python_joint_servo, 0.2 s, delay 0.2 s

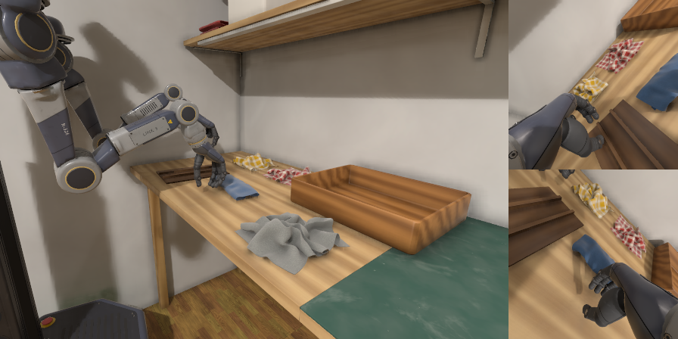R joints -48 22 40 96 -10 -87 -9, 469 -78 795, -20 -5 -98, 95 26 -20, 30, tips 15 24 124, 21 69 125, 4 70 126, -13 70 122, -27 72 109. L joints 6 27 -10 96 7 -85 -2, 553 170 868, 0 -1 -100, -99 13 -1, 30, tips 15 -24 124, 24 -69 126, 7 -69 125, -10 -40 66, -22 -39 59. Torso joints 554. Base. Camera 226 -893 1070, 44 86 -27, 89 -46 1
right.servo_j([-0.842, 0.376, 0.690, 1.676, -0.181, -1.523, -0.163])
right.gripper.move(0.030)
right.move_thumb(0.015, 0.024, 0.124)
right.move_index(0.021, 0.069, 0.125)
right.move_middle(0.004, 0.070, 0.126)
right.move_ring(-0.013, 0.070, 0.122)
right.move_little(-0.027, 0.072, 0.109)
left.servo_j([0.104, 0.470, -0.167, 1.673, 0.117, -1.484, -0.029])
left.gripper.move(0.030)
left.move_thumb(0.015, -0.024, 0.124)
left.move_index(0.024, -0.069, 0.126)
left.move_middle(0.007, -0.069, 0.125)
left.move_ring(-0.010, -0.040, 0.066)
left.move_little(-0.022, -0.039, 0.059)
torso.move(0.554)
base.move(0.000, 0.000, 0.000)

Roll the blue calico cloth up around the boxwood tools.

right.servo_j([-0.841, 0.354, 0.694, 1.751, -0.146, -1.538, -0.194])
right.gripper.move(0.031)
right.move_ring(-0.013, 0.069, 0.122)
right.move_little(-0.028, 0.072, 0.109)
left.servo_j([0.072, 0.412, -0.189, 1.735, 0.072, -1.487, 0.022])
left.move_middle(0.006, -0.069, 0.125)
left.move_little(-0.021, -0.039, 0.059)
